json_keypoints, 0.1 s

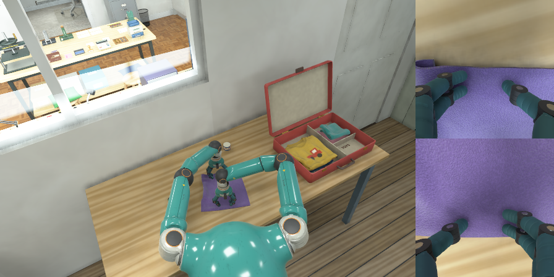R 441 6 18, 1 0 -100, 10 -100 0, 47, tips 0 -32 145, 12 32 146, -12 32 146. L 650 27 18, 1 1 -100, 9 -100 -1, 47, tips 0 33 145, 12 -32 146, -12 -32 146. Base. Camera -478 44 1334, 74 1 -67, -7 -99 -9
{"right": {"points": [439.5, 6.1, 138.4, 438.1, 39.2, 18.3, 444.5, -27.5, 18.6], "thumb": [0.0, -32.1, 145.0], "index": [11.5, 32.0, 146.1], "middle": [-11.5, 31.9, 146.2]}, "left": {"points": [648.3, 26.2, 138.4, 653.1, -6.4, 18.3, 646.7, 60.6, 18.7], "thumb": [0.0, 32.5, 145.1], "index": [11.5, -32.0, 146.2], "middle": [-11.5, -32.0, 146.2]}, "base": [0.0, 0.0, 0.000]}

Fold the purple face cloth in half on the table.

{"right": {"points": [439.8, 5.9, 135.5, 438.2, 38.4, 15.4, 444.4, -27.0, 15.6], "thumb": [0.0, -31.2, 145.5], "index": [11.5, 28.9, 146.7], "middle": [-11.5, 29.4, 146.9]}, "left": {"points": [648.7, 26.2, 134.5, 653.0, -5.5, 14.3, 646.8, 59.7, 14.7], "thumb": [0.0, 30.4, 145.8], "index": [11.5, -29.5, 147.0], "middle": [-11.5, -29.5, 147.0]}}
